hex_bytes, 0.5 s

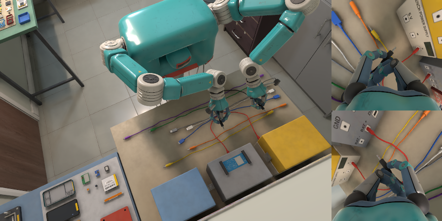R 135 929 399, 13 83 -55, -20 56 80, 0, tips 0 24 80, 10 0 121, 0 -5 96, -9 0 118. L 331 943 473, 36 82 -44, 51 -57 -64, 0, tips 0 -24 80, 9 0 121, 0 5 96, -11 0 121. Base. Camera 1021, -11 89 45, 99 13 0

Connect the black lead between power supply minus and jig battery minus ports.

67761CBF57F07556FFFFF8008008008008008008008008008008008006529D8B3A80474B922FFF800800800800800800800800800800800800800800800
